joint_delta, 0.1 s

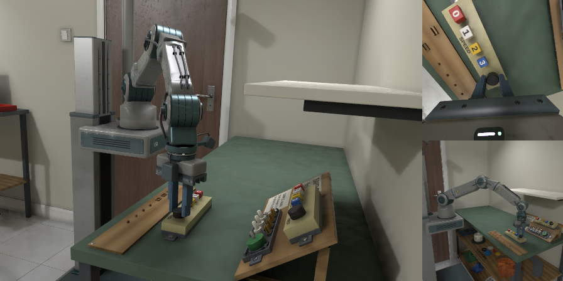R joints 48 61 -10 62 11 58 -128, 457 -533 854, 0 1 -100, 93 -37 0, 29. Torso joints 535. Base. Camera 710 -1198 1164, -27 94 -20, 96 28 6

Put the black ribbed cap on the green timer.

R500503501501500496501490
